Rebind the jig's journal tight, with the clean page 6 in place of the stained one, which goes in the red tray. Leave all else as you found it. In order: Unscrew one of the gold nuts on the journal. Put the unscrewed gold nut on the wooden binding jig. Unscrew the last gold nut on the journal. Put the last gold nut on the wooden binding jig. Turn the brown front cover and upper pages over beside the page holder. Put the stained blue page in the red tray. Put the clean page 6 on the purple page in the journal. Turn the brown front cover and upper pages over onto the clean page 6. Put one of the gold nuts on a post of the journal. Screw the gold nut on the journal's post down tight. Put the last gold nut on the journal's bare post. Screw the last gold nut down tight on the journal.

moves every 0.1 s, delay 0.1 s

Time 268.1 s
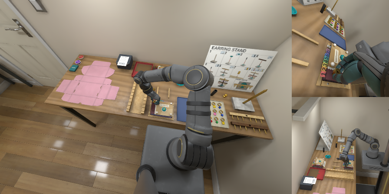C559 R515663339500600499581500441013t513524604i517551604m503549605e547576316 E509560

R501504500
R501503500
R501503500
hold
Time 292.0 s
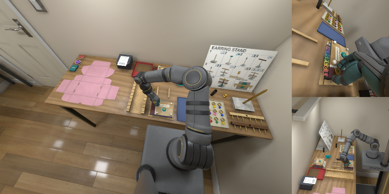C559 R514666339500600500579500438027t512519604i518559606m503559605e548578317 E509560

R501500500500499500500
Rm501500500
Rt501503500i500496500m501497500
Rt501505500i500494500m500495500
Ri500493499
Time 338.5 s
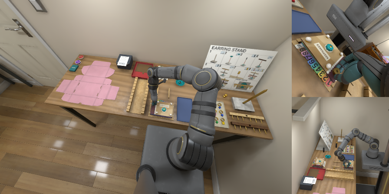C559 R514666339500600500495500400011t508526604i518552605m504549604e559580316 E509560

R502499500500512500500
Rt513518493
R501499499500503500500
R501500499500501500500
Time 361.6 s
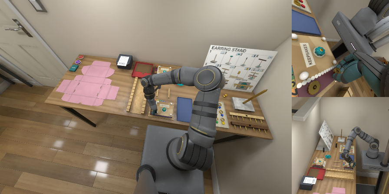C559 R511666323500600500522500402014t513525605i518553605m504551605e557575313 E509560

R501499500500575500500i499492498
R501499500500576500500t503515496m500495498
R501499500500576500500t503516495i499491497
R500499500500576501500i499490497m500494498
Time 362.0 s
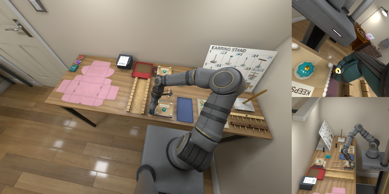C559 R511666323500600500443500418014t512525605i518553605m503551605e569570305 E509560

R501499500500572501500
R501500500500551501500t503516495
R502500500500527500500
hold
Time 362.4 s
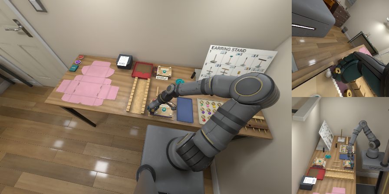C559 R511666323500600500400500491013t512526605i518553605m503551605e576562292 E509560

hold
hold
R500499500500497500500t502512497i499492497m501496498
R500499500500490500500t501504499i500497499m500499499
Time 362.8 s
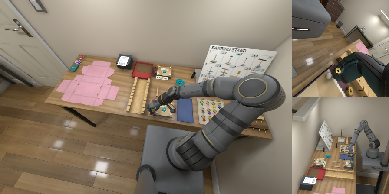C559 R511666323500600500400500494013t513526605i518553606m503551605e576561291 E509560

R500499500500470500500t500499500i500501500m500501500e493507516
R500500500500449500500t500499500i500501500m500501500
R500500500500433500500t500499500i500502500m500502500
R501500501500428500500t500498500i500502500m500503500
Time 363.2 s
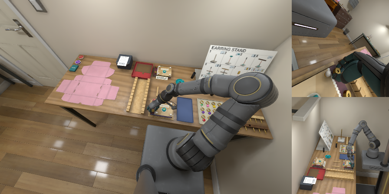C559 R511666323500600500406500467016t513524605i518555606m503552605e574564296 E509560

R501500501500426500500t499495500i500505500m500507500
R501500500500426499500
R501500500500426499500t500497500
R500499500500430499500i500501500
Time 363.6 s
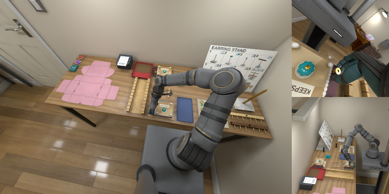C559 R511666323499600500474500403026t513519605i518559606m503558605e563573311 E509560

R500499500500450499500
R500499500500473499500m501500500
hold
hold
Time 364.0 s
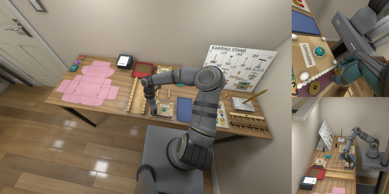C559 R512666323500600500527500404027t513519605i518560606m503559606e557575314 E509560

hold
Rt500507500i500494500m500494500
hold
Ri500494500m500494500
Rt500506500i500494500m500494500
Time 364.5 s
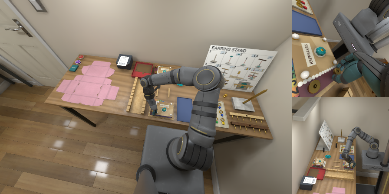C559 R511666323500600500529500404018t513524605i518555606m504554606e556575314 E509560

Rt500501500i500499500m500494500
Rt500507498i500495499m500498499
Rt501513496i499492497m500497498
hold
R501500500500513500500m500497498
R501500500500537501500
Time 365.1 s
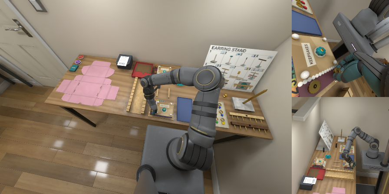C559 R511666323500600500529500404014t513526605i518553606m503552606e556575314 E509560

R501500500500560501500
R501500500500573501500t501512496
R500499500500576500500t501513496i500491497m500496498
R500499500500576500500
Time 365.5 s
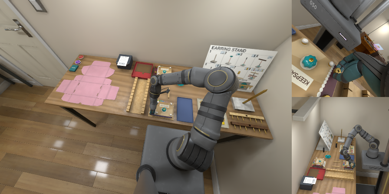C559 R511666323500600501452500412014t512526605i518553606m503552605e567571307 E509560

R500499500500575500500t502514496
R500500500500575501500t502515495i499490497
R501500501500562501500t503515495m500496499
R502500501500539501500
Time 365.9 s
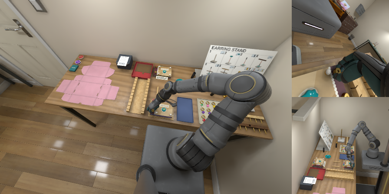C559 R511666323500600500404500471013t512526605i518553605m503552605e574564297 E509560

hold
hold
hold
R500499500500497500500t502511496i499492497
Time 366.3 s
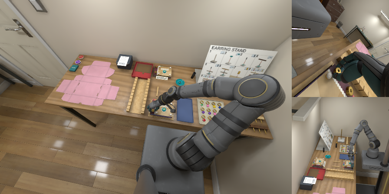C559 R511666323500600500400500494013t512527604i518553606m503552605e576562291 E509560

R500499500500491500500t501504499i500497499m500499499
R500499500500471500500t500499500i500501500m500501500e492507516
R500500500500449500500t500499500m500502500
R500500501500433500500t499499500i500502500m500502500
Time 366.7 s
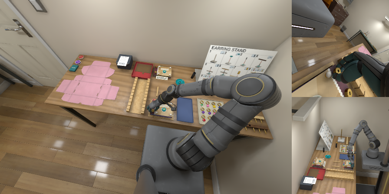C559 R511666323500600500403500476016t513525605i519555606m503553605e576562293 E509560

R501500501500427500500t499498500i500503500m500503500
R501500501500426499500t499495500i500505500m500506500
R501500500500426499500t500494500m500505500
R500500500500426499500t500496500i499502500
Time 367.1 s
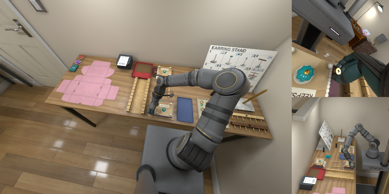C559 R511666323499600500454500411023t512522605i519558606m503558605e569570306 E509560

R500499500500429499500t501499500m501501500
R500499500500449499500
hold
R501499500500492500500
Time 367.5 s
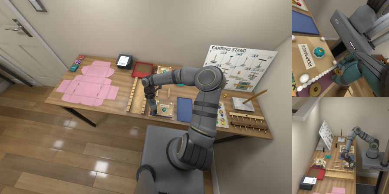C559 R512666323500600500528500404027t513519605i518559606m504560605e556575314 E509560

hold
hold
Rt500504500i500496500m500497500
Rt500506500i500494500m500495500
Rt500506500i500493500m500495500
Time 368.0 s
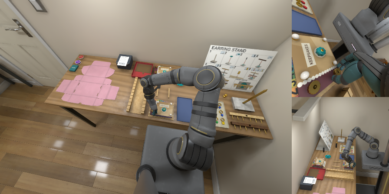C559 R511666323500600500529500404022t513522605i518556606m504557605e556575314 E509560

Rt500505500i500493500m500495500
Rt500500499i500493500m500495500
Ri500498499m500495500
Rm500495500
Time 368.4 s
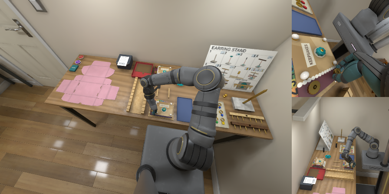C559 R511666323500600500529500404016t513523605i518552607m504552606e556575314 E509560

Rt500508499i500493498m500500499
Rt501514497i500490497m500499498
Ri499490497m500498498
R500500500500504500500i499490497
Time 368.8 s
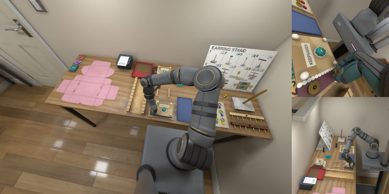C559 R511666323500600500529500404014t513525604i518551606m504552605e556575314 E509560

R500500500500525500500
R500500500500549500500
R501500500500568500500
R501500500500574500500t502513496i499489496
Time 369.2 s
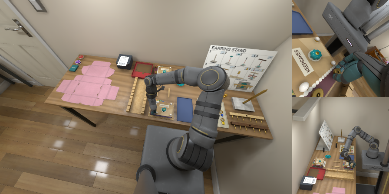C559 R511666323500600500495500400014t512525604i518551606m504552605e559574313 E509560

R501500501500576501500t502515496i499488496m500496499
R500500501500576501500t503516495m500495498
R501500501500576501500
R501500501500572500500i498487495
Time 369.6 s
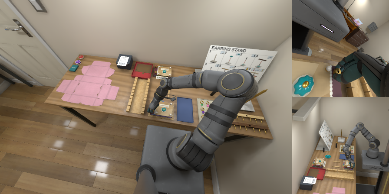C559 R511666323500600500413500451013t512525604i519551606m503552605e573566299 E509560

R502500501500551500500
R502500501500527500500
hold
hold
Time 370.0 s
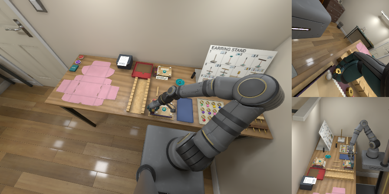C559 R511666323500600500400500494013t512525604i517552606m503552605e576562292 E509560

hold
R501500500500500500500
hold
hold
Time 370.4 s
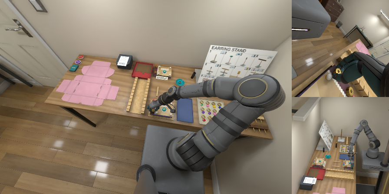C559 R511666323500600499400500495013t512525604i517552606m503552605e576562291 E509560

hold
R501500501501495500500t502509498i500492498m500497499
R501500501501489500500t500502500i500499500m500499500
R500500501501469500500t500499500i500501500m500501500
R500500501500448500500t500498500i499501500m500502500
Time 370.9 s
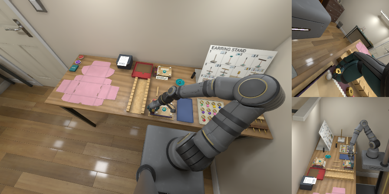C559 R511666323500600500401500490015t513525605i518553607m503552605e576562293 E509560

R500500501500432500500t499498500i500501500m500503500
R500500501500426500500t499498500i500502500m500503500
R501500500500425499500t499495500i500508499m500505500
R501500500500425499500t500496500i500506499
